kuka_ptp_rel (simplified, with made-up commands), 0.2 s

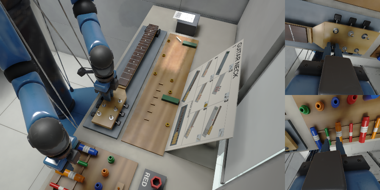R joints 35 2 109 0 -111 -35, 373 -425 83, 0 0 -100, -1 -100 0, 23. L joints -51 15 87 0 -102 50, 362 -130 54, 0 0 -100, -1 -100 0, 14. Torso joints 725. Base. Camera 631 -537 742, -16 55 -82, 94 33 3

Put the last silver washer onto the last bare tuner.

L: GRIP(29.5)
